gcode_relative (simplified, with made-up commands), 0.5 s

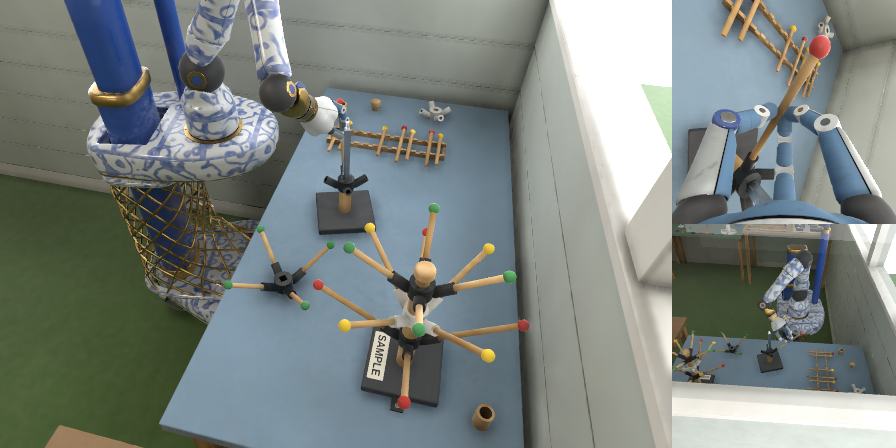R 424 -110 177, 50 55 -67, 86 -22 46, 4, tips 0 -17 146, 6 3 146, -5 4 145. Base. Camera 469 -1070 819, -4 70 -71, 100 7 1

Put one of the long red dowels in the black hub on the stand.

G91 G1 X-0.8 Y-0.5 Z-0.5 A1.5 B-6.5 C-4.7 S6.0
